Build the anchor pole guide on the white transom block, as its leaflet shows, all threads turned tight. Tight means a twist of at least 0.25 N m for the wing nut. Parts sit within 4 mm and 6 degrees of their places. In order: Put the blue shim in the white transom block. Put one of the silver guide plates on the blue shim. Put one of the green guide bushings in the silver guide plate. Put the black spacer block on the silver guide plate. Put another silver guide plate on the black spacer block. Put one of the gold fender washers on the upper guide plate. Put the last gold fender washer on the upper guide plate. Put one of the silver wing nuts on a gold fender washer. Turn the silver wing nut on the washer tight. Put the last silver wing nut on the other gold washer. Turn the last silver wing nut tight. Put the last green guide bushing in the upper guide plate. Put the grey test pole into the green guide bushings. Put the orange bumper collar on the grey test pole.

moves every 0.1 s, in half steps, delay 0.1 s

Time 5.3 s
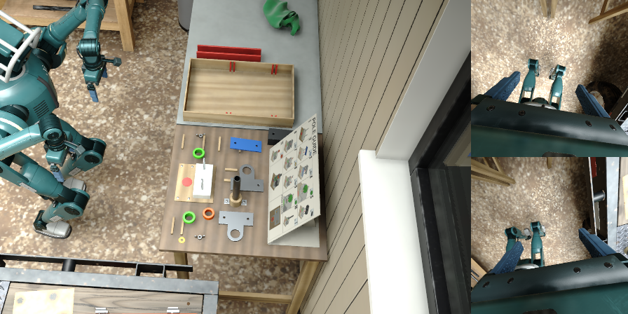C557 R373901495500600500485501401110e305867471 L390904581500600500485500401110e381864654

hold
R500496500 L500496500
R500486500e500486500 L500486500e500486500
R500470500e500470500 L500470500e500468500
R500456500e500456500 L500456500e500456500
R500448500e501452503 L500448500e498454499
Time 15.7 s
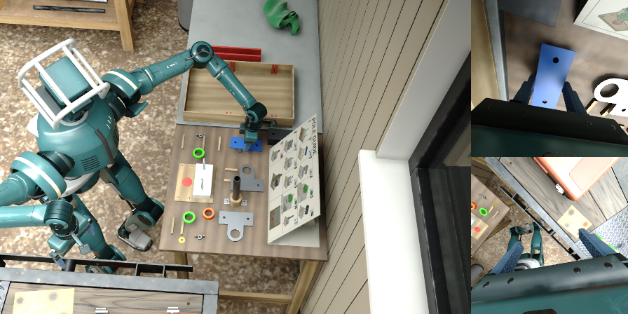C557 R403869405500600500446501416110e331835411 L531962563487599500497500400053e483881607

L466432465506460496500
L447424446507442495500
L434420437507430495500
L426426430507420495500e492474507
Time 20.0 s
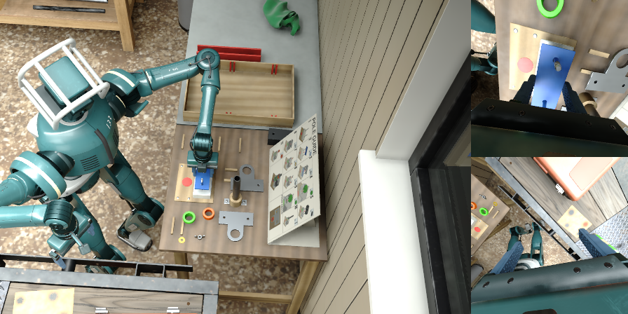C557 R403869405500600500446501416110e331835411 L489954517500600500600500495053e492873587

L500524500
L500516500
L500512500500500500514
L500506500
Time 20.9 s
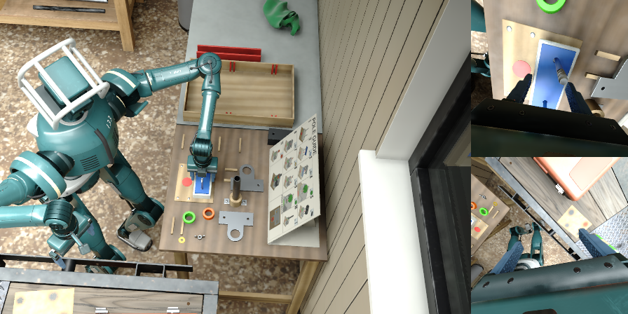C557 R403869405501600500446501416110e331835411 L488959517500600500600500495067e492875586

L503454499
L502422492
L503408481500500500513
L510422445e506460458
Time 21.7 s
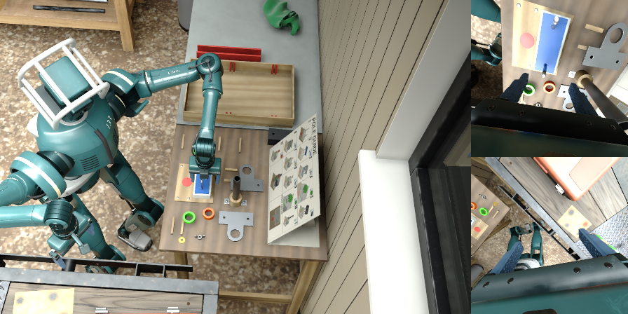C557 R403869405500600500446501416110e331835411 L493939498500600500600500495080e494866568

L565526401500500500500
L580536415
L590542429
L591548441
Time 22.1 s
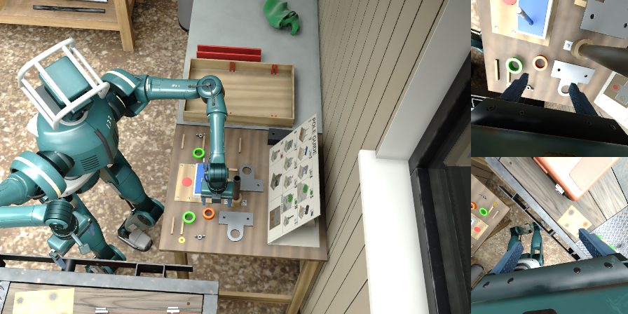C557 R403869405501600500446500416110e331835411 L507944478499600501600501495080e494873547

L579552451
L551552470
L523546490
L507530499
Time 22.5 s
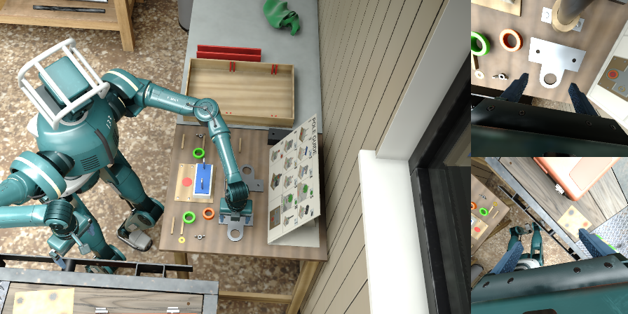C557 R403869405500600500446501416110e331835411 L520954469499600500600501495080e491882536

hold
hold
hold
L502500501
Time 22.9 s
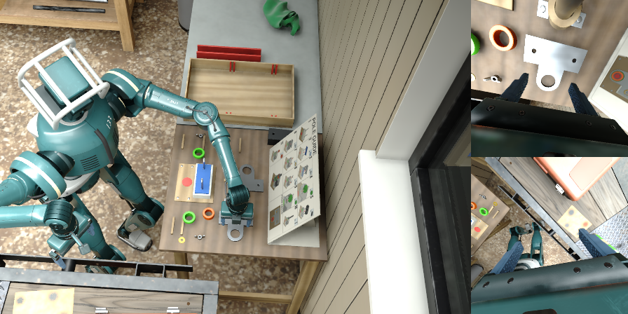C557 R403869405501600500446501416110e331835411 L520956469500600500600500495080e491883536

L502502501
L502508501
L500516500
L500522500
L499524502
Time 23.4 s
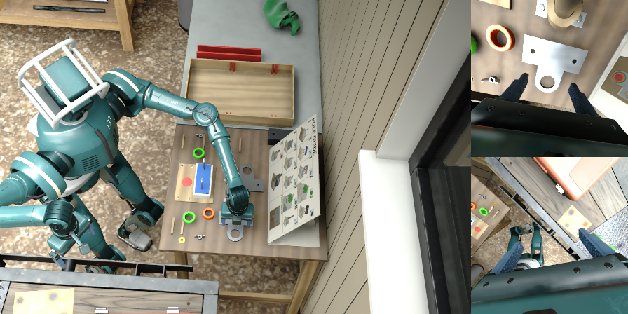C557 R403869405501600500446501416110e331835411 L520959469500600500600500495080e491885535

L501526503
L500524500
L500524500
L500522500501500498500
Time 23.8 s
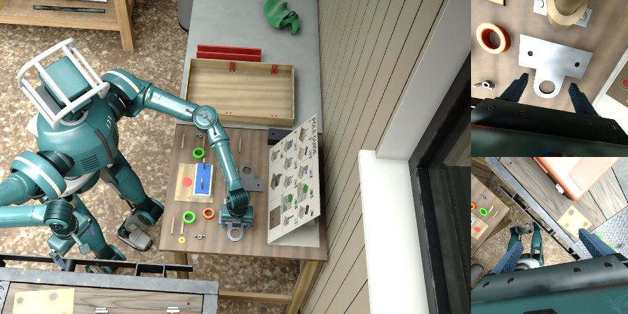C557 R403869405501600500446501416110e331835411 L520964469500600500600500495080e491887535

L500518500
L500514500
L500512500
L500512500
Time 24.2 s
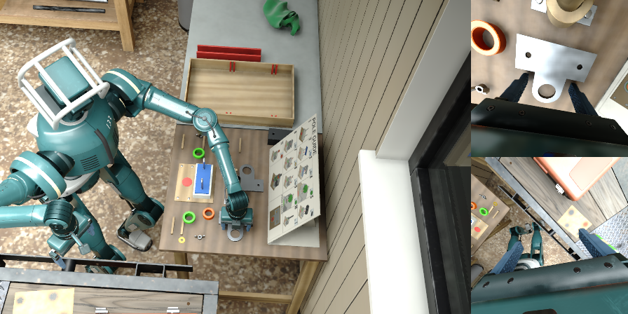C557 R403869405501600500446501416110e331835411 L521968470500600501600500496080e490889534

hold
hold
hold
L500500500500500500467
hold
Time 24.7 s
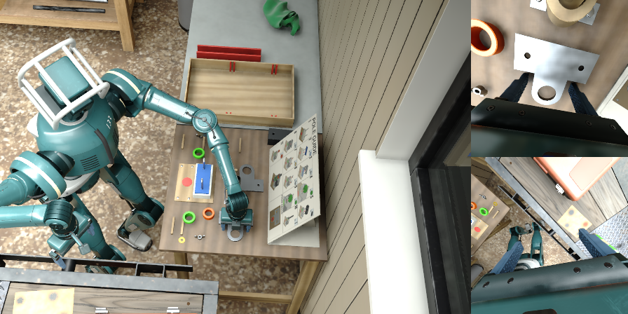C557 R403869405501600500446501416110e331835411 L520969469500600501600500495079e490890534

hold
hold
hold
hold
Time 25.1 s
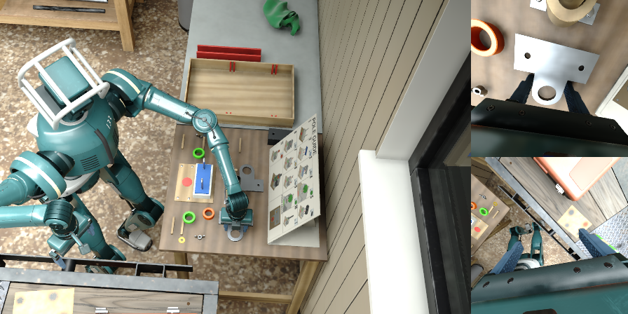C557 R403869405501600500446501416110e331835411 L520969469500600501600500495060e490890534

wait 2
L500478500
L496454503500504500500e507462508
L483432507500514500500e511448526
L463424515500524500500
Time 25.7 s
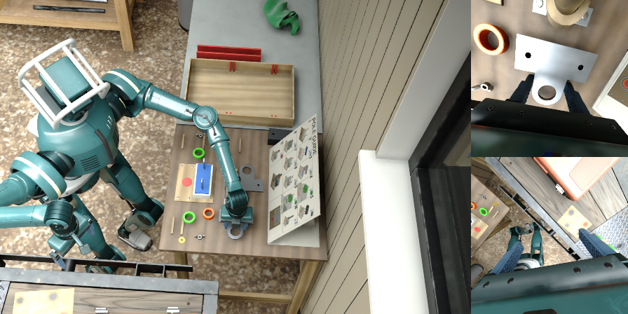C557 R403869405500600500446501416110e331835411 L519961470501600500600499491060e492884536

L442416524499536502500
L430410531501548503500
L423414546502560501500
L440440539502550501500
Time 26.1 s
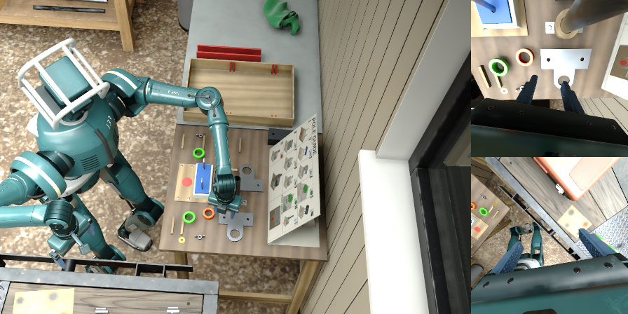C557 R403869405500600500446501416110e331835411 L506943476501600500591499460047e494871549

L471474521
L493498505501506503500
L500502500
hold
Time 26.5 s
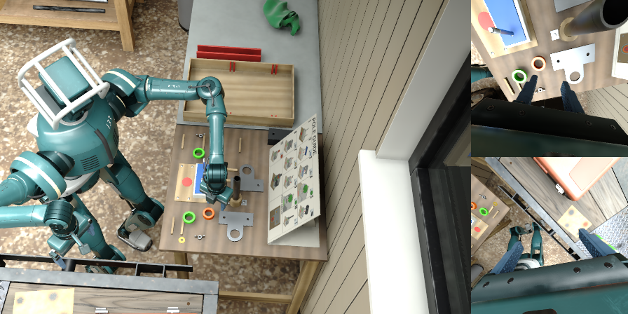C557 R403869405500600500446501416110e331835411 L502940479500600500586500450047e495869552

hold
L515510492500490500533
L533520483500476500500
L554532474500462500500
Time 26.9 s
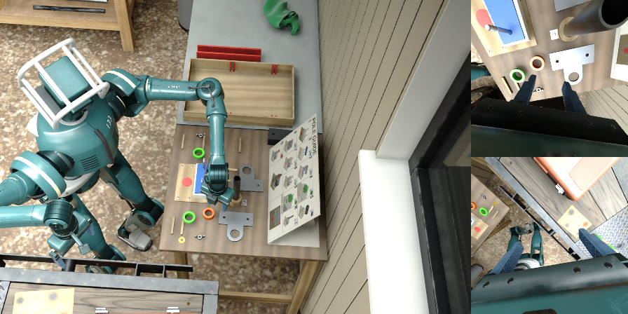C557 R403869405501600500446501416110e331835411 L505941478500600500590500457061e494871550

L567540467501452498500
L569548466499450497500
L561552468499456497500
L539550482498472499500
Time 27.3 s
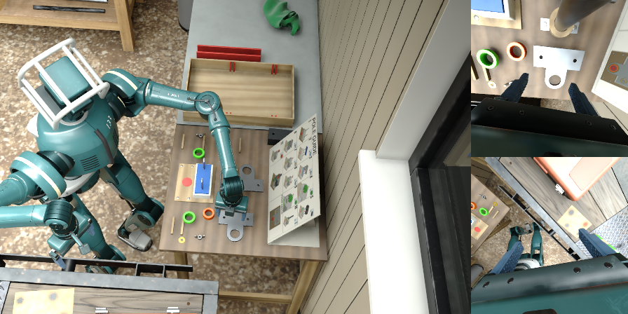C557 R403869405501600500446500416110e331835411 L518951471501600500599500489080e493879539

L515542492
L503524499
hold
hold
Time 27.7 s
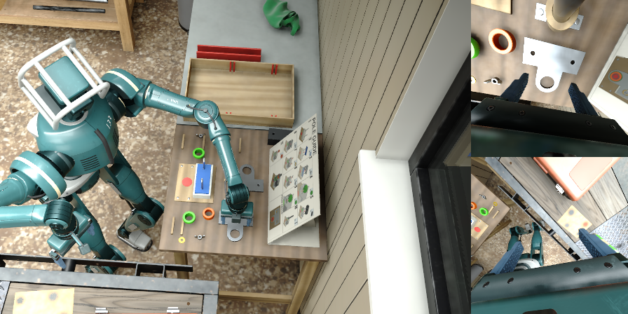C557 R403869405501600500446501416110e331835411 L520956470501600500600499493080e492882537

hold
L502508501
L500516500
L500524500
L500524500
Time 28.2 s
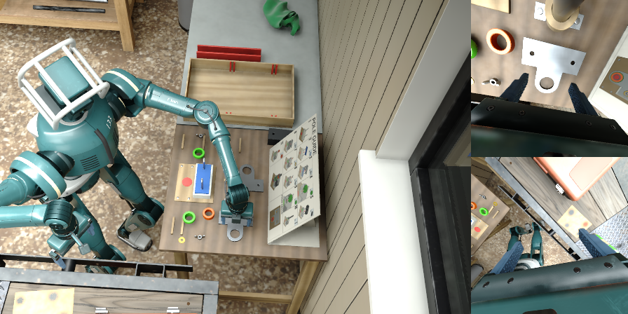C557 R403869405500600500446501416110e331835411 L520958470501600500600499493080e492884537

L500526500
L498524499
L498524499502500501500
L500522500
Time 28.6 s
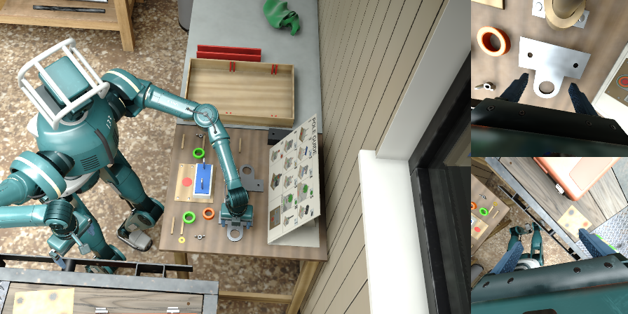C557 R403869405500600500446501416110e331835411 L520964470501600500600499493080e491887536

L500518500
L502514501
L500512500
L500512500
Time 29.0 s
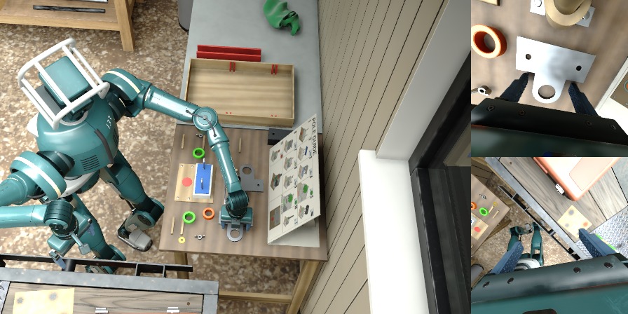C557 R403869405501600500446501416110e331835411 L520967470500600501600500494080e491889535

hold
L500504500
hold
L500500500500500500467
hold
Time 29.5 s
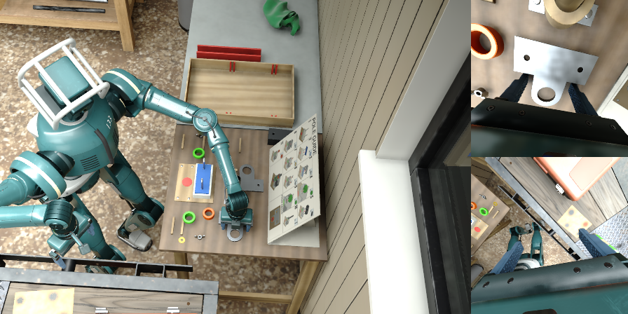C557 R403869405501600500446501416110e331835411 L520969470500600501600500494080e491890534

hold
hold
hold
hold
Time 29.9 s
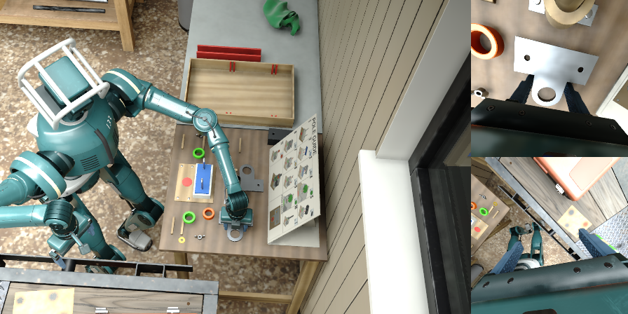C557 R403869405501600500446501416110e331835411 L520969470500600501600500494060e491890534

hold
hold
L500476500
L495452502500502500500
L480430508498512499500
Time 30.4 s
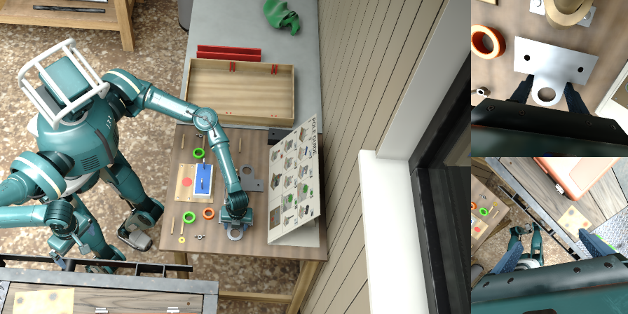C557 R403869405500600500446501416110e331835411 L520964470500600500600500493060e491887536

L460424517500526500500
L442412526500538500500e514434552
L426408534502548501500e509432556
L419412548502558501500e506438566
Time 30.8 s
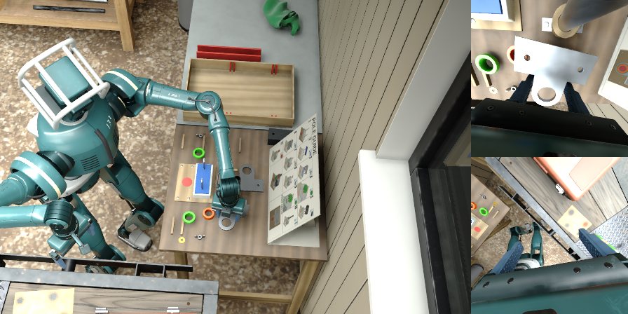C557 R403869405500600500446501416110e331835411 L509947475501600500595499469060e494874547

L417422561502568501500e504450576
L419446580501578503500e502466589
L422468595501586503500e499484594
L433486609502590501500e494496607
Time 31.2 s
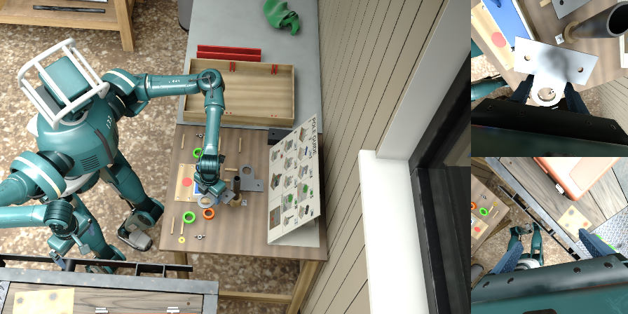C557 R403869405500600500446501416110e331835411 L492935491501600499565499424060e495867565

L446496618502590501500e487504613
L470500620502582501500e478512617
L489500613502574501500e470518615
L500500592502556501500e469520594
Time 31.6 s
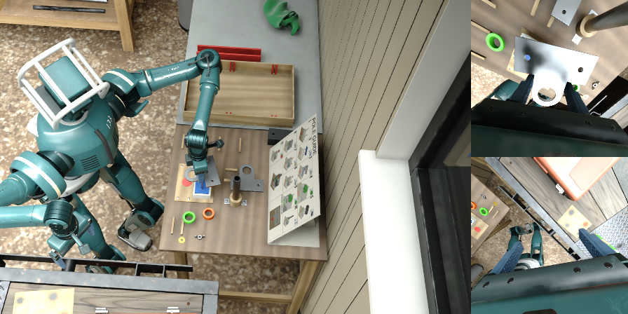C557 R403869405501600500446501416110e331835411 L485935514501600499512499401060e491869589

L503500564502536501500e474512563
L503500533502518501500
hold
hold
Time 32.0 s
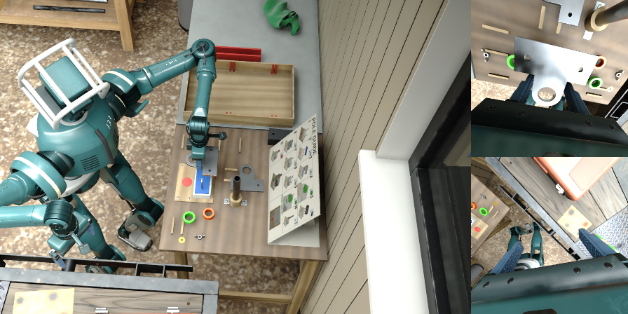C557 R403869405500600500446501416110e331835411 L486935523500600500495500400060e487870598

hold
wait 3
L492500494
L485500490
L482502486
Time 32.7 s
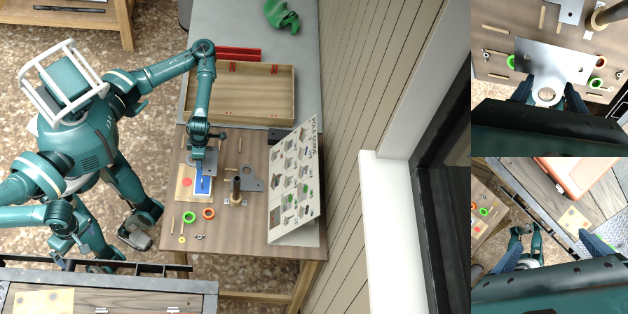C557 R403869405500600500446500416110e331835411 L485935522500600500495500400060e488870596

L482502486501502498500
L482502486
L484502487
L485502490
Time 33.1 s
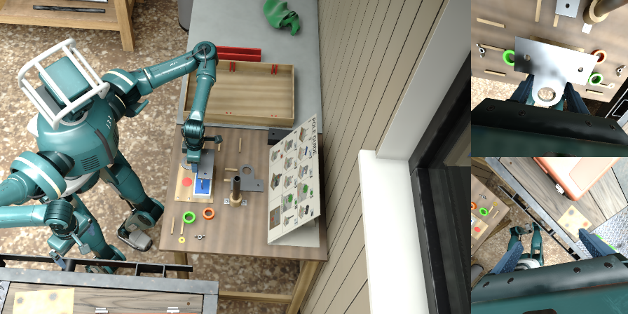C557 R403869405500600500446500416110e331835411 L481936519501600500494500400060e489870593

L488502492
L492506494
L496510495
L498512499
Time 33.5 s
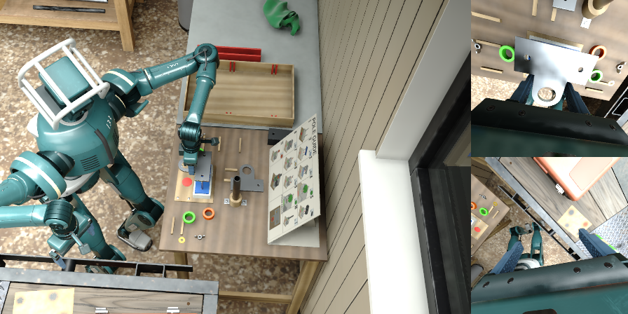C557 R403869405500600500446501416110e331835411 L479937518501600500494500400060e490870591

L500512500
L500512500
L500510500
L500506500
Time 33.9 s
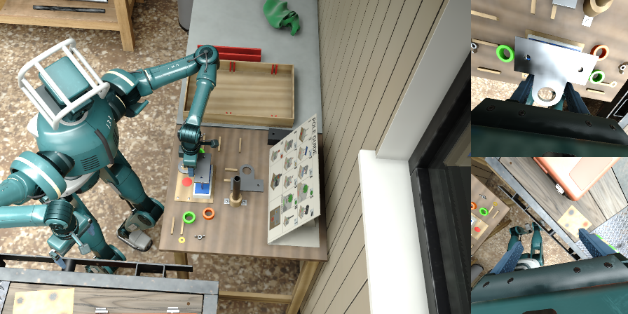C557 R403869405500600500446501416110e331835411 L479940518501600500494500400060e490871590

hold
hold
hold
L500514500
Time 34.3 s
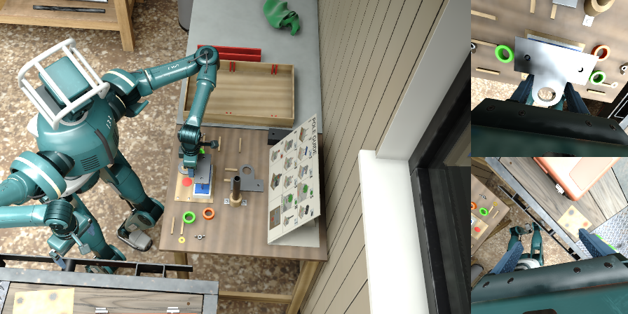C557 R403869405500600500446501416110e331835411 L479941518501600500494500400060e490871590

L500530500
L500542500
L500546500
L500546500
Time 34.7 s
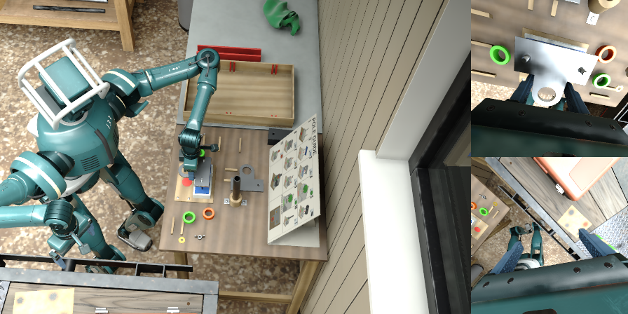C557 R403869405500600500446501416110e331835411 L479949518501600500494500400060e491875589

L500542500
L500532500e504508493
L500520500e503500495
L500514500
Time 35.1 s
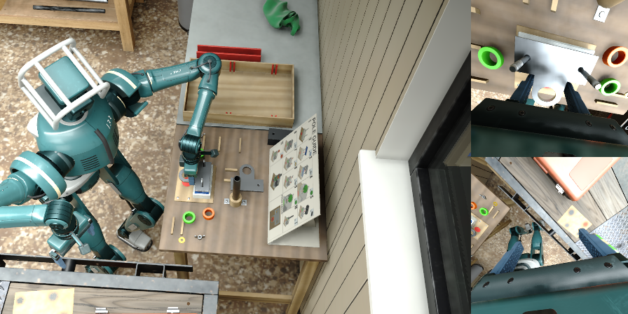C557 R403869405501600500446501416110e331834411 L479956518501600500494500400060e492877587

L500512500500500500513
hold
hold
hold
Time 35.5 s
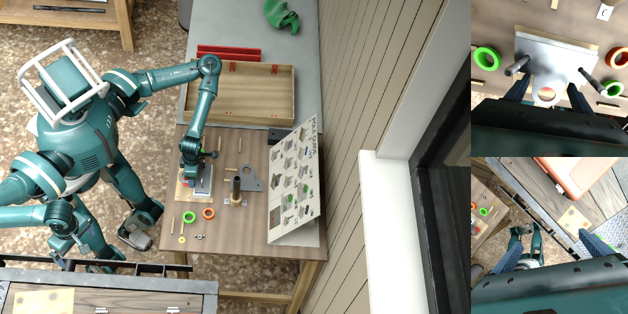C557 R403869405501600500446501416110e331834411 L479957518501600500494500400073e492877587

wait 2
L500478500
L499452497500500500495
L500424487500498500500
L499416470500496500500
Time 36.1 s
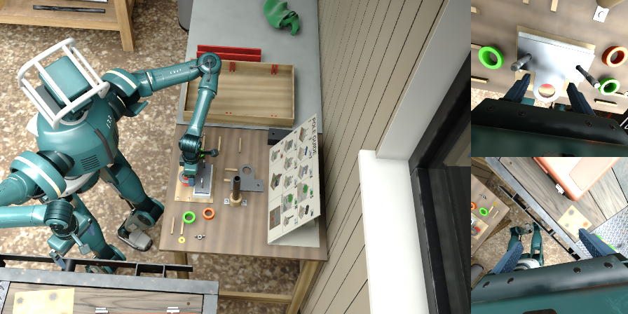C557 R403869405500600500446501416110e331835411 L479951517501600500494500400069e492874588

L498448434500492500500
L496492399502488501500e524484393
L494524380502486501500e520500364
L494534380500484500500e510512370
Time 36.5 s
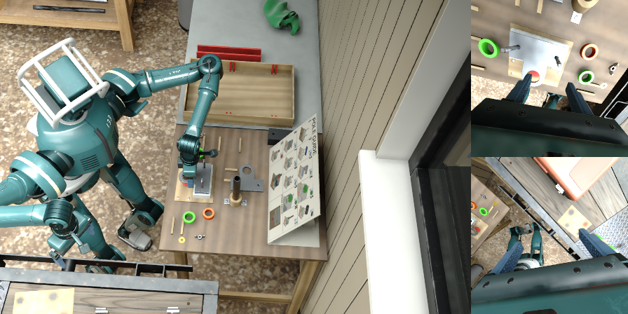C557 R403869405500600500446500416110e331835411 L478943502501600501501501400068e495870569

L492540388499486502500e500520381
L494542402499488502500
L496546437498492499500
L500544473
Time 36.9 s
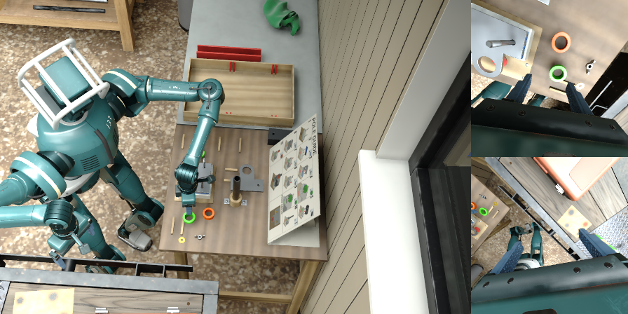C557 R403869405500600500446500416110e331835411 L477951480499600502511502401068e495875548

L502530496
hold
L500502500
hold
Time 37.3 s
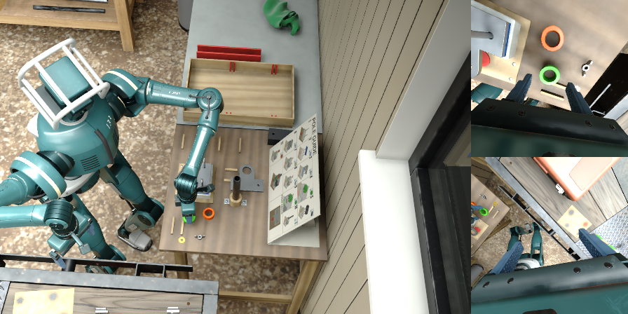C557 R403869405501600500446501416110e331835411 L477956478500600501511501401068e494877547

L500502500
L500508500
L500518500
L500522500
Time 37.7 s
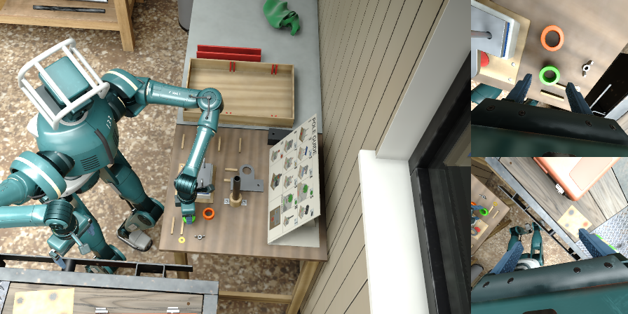C557 R403869405501600500446501416110e331835411 L477957478500600501511501401068e495878547

L500522500497500501500
L500522500
L500522500
L501518498
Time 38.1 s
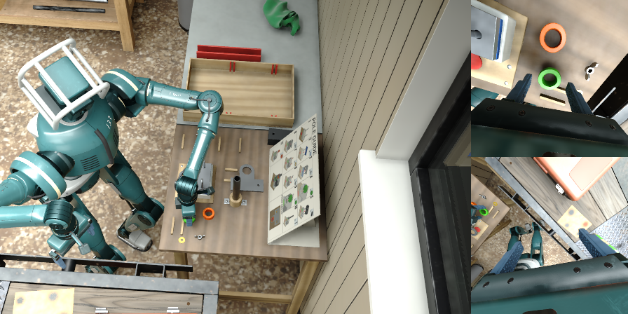C557 R403869405501600500446501416110e331835411 L477962478500600500511500401068e495881547

L500516500
L500514500
L500512500
L500508500
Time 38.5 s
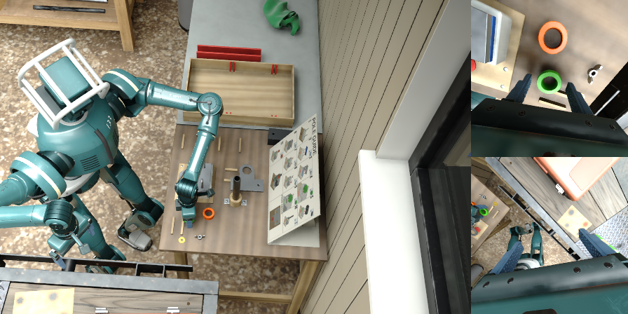C557 R403869405501600500446501416110e331835411 L477965478500600500511500401068e494883546

hold
hold
L500498500500500500467
hold
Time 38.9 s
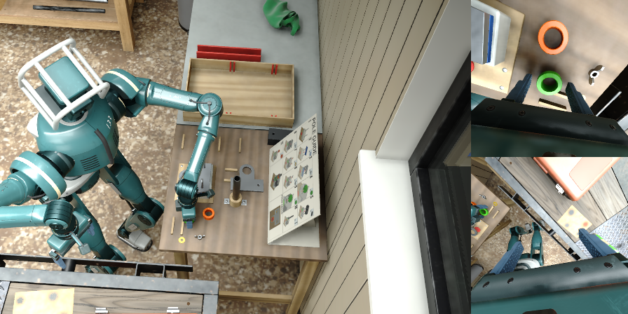C557 R403869405501600500446501416110e331835411 L477966478500600500511500401062e494883546

hold
hold
hold
hold
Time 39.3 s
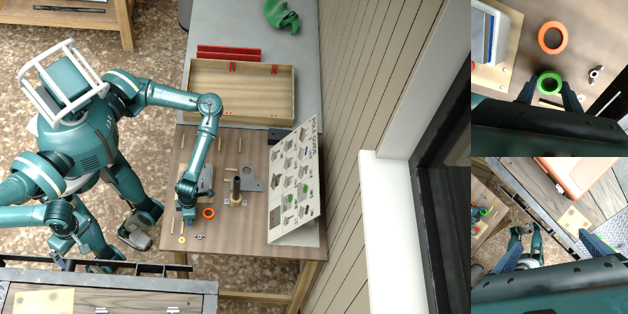C557 R403869405501600500446501416110e331835411 L477965478500600500511500401047e494883546

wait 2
L500478500
L499454506
L497440532500498500500
L497440563500494500500
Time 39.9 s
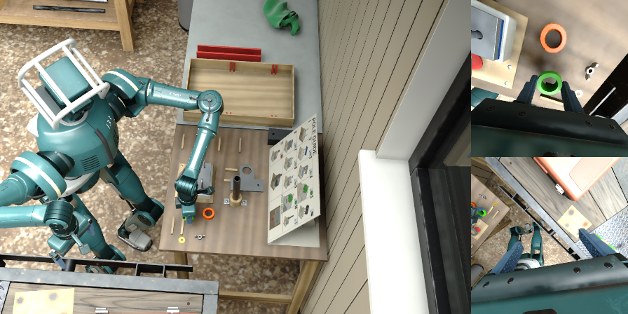C557 R403869405501600500446501416110e331835411 L476958481500600499512499401047e495879550

L495442589502492501500
L492448608502492501500e499462607
L492464617502492501500
L491482614502492501500
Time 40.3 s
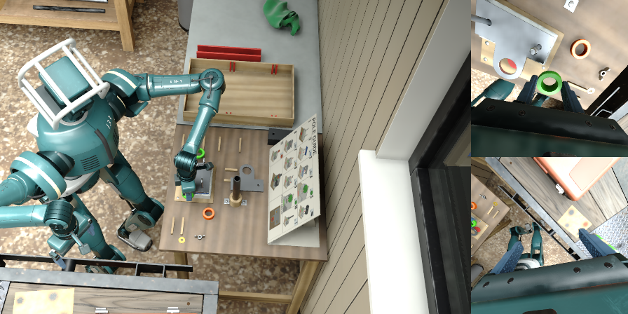C557 R403869405501600500446501416110e331835411 L475947502500600499517499402047e495872572

L494496591502492501500
L495500563
L497500532
hold
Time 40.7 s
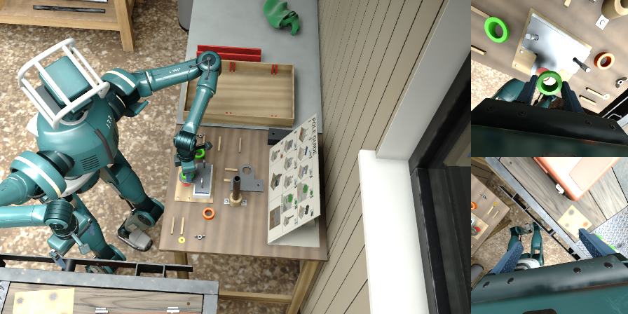C557 R403869405501600500446501416110e331835411 L474946516500600499521499402047e492873587

hold
hold
hold
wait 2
L497506505
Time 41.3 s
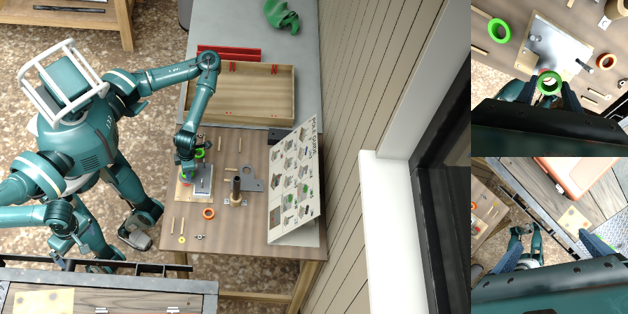C557 R403869405501600500446501416110e331835411 L474947516500600500521500402047e492873586

L495510509
L495512511499500497500
L495512506
L495512504
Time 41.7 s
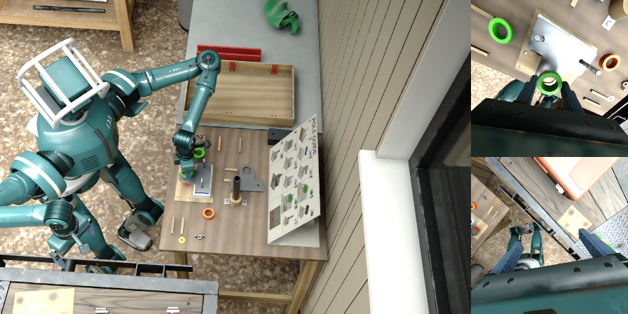C557 R403869405501600500446501416110e331835411 L473949518501600500521499402047e492874588

L498514504
L499514502
L500514500
L500514500
